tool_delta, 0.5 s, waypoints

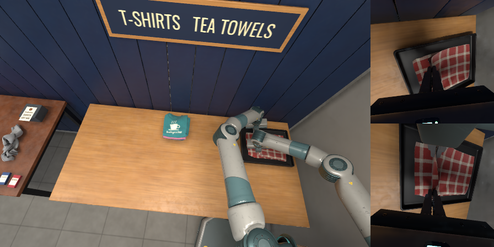R 537 1098 382, 37 93 3, 92 -36 -15, 5. L 548 1096 505, 35 93 -10, 92 -37 -13, 4. Base. Camera 1970, 3 88 47, 100 -4 0

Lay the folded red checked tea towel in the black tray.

R497463522506500501502 L500463522506500500502 B500500500
